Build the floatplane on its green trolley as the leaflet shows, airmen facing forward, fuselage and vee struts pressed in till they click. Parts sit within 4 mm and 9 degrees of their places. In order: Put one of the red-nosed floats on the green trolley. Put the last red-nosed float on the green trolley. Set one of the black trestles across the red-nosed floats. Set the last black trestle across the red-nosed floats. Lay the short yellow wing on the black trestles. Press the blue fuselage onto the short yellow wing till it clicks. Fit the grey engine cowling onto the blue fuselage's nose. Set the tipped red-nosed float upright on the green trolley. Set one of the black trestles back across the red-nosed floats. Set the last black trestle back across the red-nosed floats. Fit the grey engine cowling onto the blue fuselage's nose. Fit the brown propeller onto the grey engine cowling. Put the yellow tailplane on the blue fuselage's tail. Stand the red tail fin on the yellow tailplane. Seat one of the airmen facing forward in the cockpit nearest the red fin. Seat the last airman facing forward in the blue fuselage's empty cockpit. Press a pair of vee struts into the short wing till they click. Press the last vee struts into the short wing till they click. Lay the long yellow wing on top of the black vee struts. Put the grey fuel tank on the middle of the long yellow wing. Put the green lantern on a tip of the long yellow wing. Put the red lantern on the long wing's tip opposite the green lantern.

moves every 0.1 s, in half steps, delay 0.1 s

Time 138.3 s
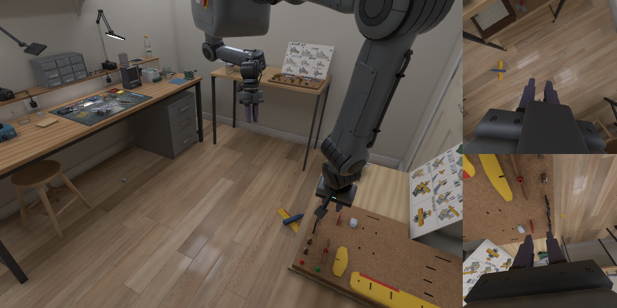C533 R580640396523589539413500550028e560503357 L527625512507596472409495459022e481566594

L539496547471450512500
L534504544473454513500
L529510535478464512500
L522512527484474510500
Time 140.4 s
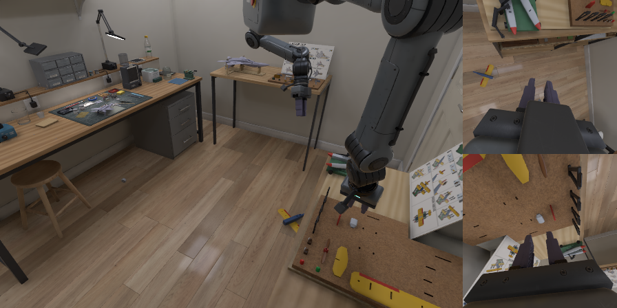C533 R601640394531589533427500568028e572503360 L589627530502586450425468442022e536556622

B562502456
B558501459
B552501464
B544501469
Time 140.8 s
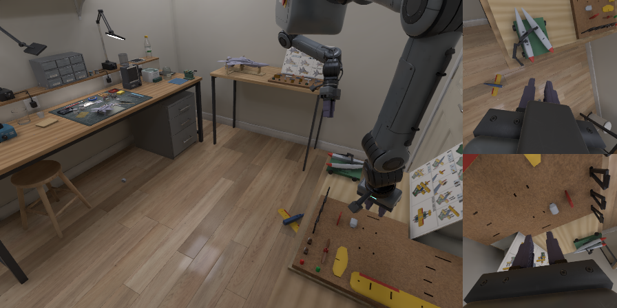C533 R613640391536589529437500577028e579503361 L619627527495586450418468453022e580556626

B535502475
B525502482
B515501489
hold
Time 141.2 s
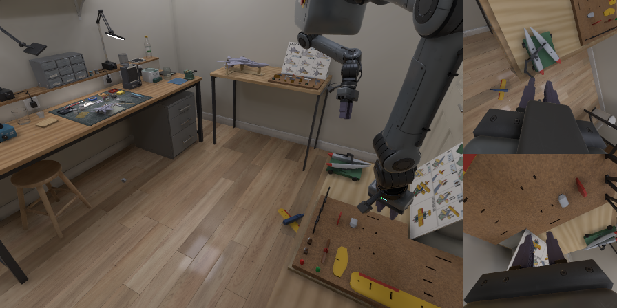C533 R619640389537589526442500582028e584503361 L635627524491586450415468458022e605556625

hold
hold
hold
hold
